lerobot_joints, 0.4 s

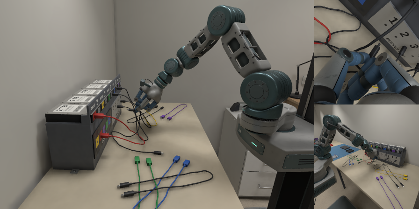R joints -40 97 34 105 -31 13 53, 590 -210 104, 63 -5 -78, -9 -100 -1, 0, tips 0 -4 154, -23 0 95, 0 11 154, 16 0 125. Torso joints 581. Base. Camera 574 665 434, -9 -94 -33, -100 8 3
{"j1.pos": -39.5, "j2.pos": 97.1, "j3.pos": 33.6, "j4.pos": 105.3, "j5.pos": -31.1, "j6.pos": 12.9, "j7.pos": 52.7, "grip.pos": 0, "thumb_x.pos": 0.0, "thumb_y.pos": -4.1, "thumb_z.pos": 154.1, "index_x.pos": -22.6, "index_y.pos": 0.0, "index_z.pos": 95.4, "middle_x.pos": 0.0, "middle_y.pos": 11.4, "middle_z.pos": 154.1, "ring_x.pos": 16.2, "ring_y.pos": 0.0, "ring_z.pos": 125.0, "t1.pos": 580.6, "forward.pos": 0.0, "left.pos": 0.0, "turn_left.pos": 0.0}

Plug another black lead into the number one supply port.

{"j1.pos": -38.6, "j2.pos": 89.8, "j3.pos": 37.3, "j4.pos": 98.5, "j5.pos": -28.1, "j6.pos": 13.0, "j7.pos": 58.3, "grip.pos": 0, "thumb_x.pos": 0.0, "thumb_y.pos": 5.8, "thumb_z.pos": 147.8, "index_x.pos": -23.5, "index_y.pos": 0.0, "index_z.pos": 98.1, "middle_x.pos": 0.0, "middle_y.pos": 1.1, "middle_z.pos": 148.2, "ring_x.pos": 19.9, "ring_y.pos": 0.0, "ring_z.pos": 120.3, "t1.pos": 579.1, "forward.pos": 0.0, "left.pos": 0.0, "turn_left.pos": 0.0}
